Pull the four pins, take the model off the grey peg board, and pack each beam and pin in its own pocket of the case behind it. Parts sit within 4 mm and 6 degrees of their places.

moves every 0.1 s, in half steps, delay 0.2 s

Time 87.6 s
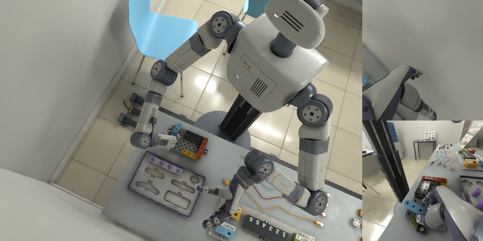C568 R513817354526577558591500459010t515529624i516564625m507544569r490540561l479540555e500760407 L533716260403519487481465592096t515512623i521394624m504394625r487393622l472396602e637747269

R493468486500510500500m500500497r500501497l500500498e481482505
R486466476500518500500e477478502
R480470465500526500500m500500497l500501498e483482496
R474474453501534498500
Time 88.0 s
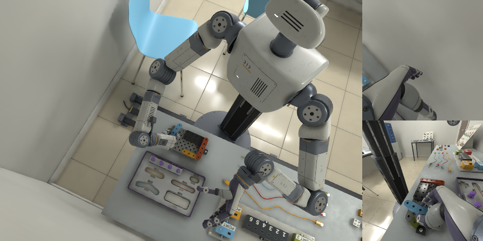C568 R512812352529577557589501455010t515529624i516564625m507544566r490540558l479540553e498758408 L533716260403519487481465592096t515512623i521394624m504394625r487393622l472396602e637747269

R471480447500540500500m500501498r500501499l500501499
R471486444500540500500
R471488444500540500500
R471490444498542499500t502511497r499501499l500501500
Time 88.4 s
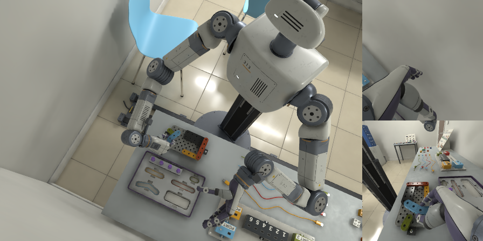C568 R508808344540576550578501437010t515529624i516564625m507544564r490541557l478541551e496755406 L533716260403519487481465592096t515512623i521394624m504394625r487393622l472396602e637747269

R471494447500542500500
R471498447500540500500
R471498444499540502500
R471500444499542502500
